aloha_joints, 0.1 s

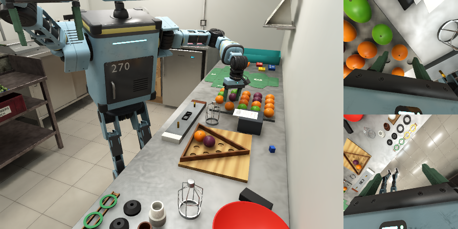R joints -37 147 72 47 111 -112 13, 529 -372 517, 9 0 -100, 0 -100 0, 110. L joints 80 84 -83 107 87 -80 4, 351 478 84, -6 -3 -100, -32 -94 5, 66. Torso joints 502. Base. Camera 1134 -448 608, -73 49 -47, 56 83 0
[1.393, 1.466, -1.446, 1.876, 1.513, -1.388, 0.077, 0.60, -0.645, 2.563, 1.254, 0.825, 1.934, -1.962, 0.233, 1.00, 0.502, 0.000, 0.000, 0.000]

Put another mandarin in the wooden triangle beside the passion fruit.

[1.390, 1.469, -1.447, 1.874, 1.512, -1.386, 0.074, 0.60, -0.645, 2.563, 1.254, 0.825, 1.934, -1.962, 0.233, 1.00, 0.502, 0.000, 0.000, 0.000]
